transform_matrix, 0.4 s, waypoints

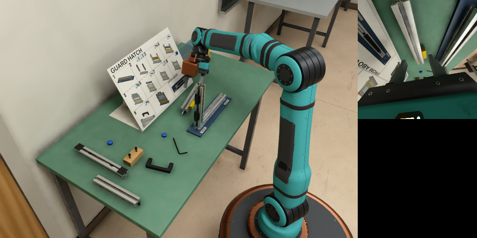R 633 -178 79, -10 49 -87, -98 -20 -1, 56. Camera 17 824 977, 41 -60 -68, -82 -57 0
matrix: 0.177 -0.980 -0.096 0.633 -0.849 -0.201 0.489 -0.178 -0.498 -0.005 -0.867 0.079; gripper: 0.056

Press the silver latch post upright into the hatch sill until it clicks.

matrix: 0.184 -0.978 -0.101 0.634 -0.847 -0.210 0.489 -0.177 -0.499 -0.004 -0.867 0.020
